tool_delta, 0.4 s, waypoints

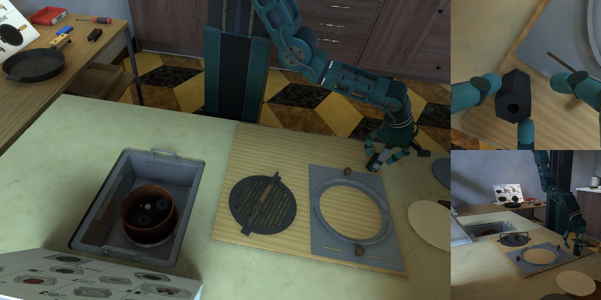R 510 639 573, 0 100 0, -100 0 10, 55, tips 0 -36 153, 31 18 153, -31 18 153. Base. Camera 1465, 4 73 68, 100 -5 0

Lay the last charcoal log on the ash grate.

R500500504500500500498t500503500i501500500m502499501 B500500500
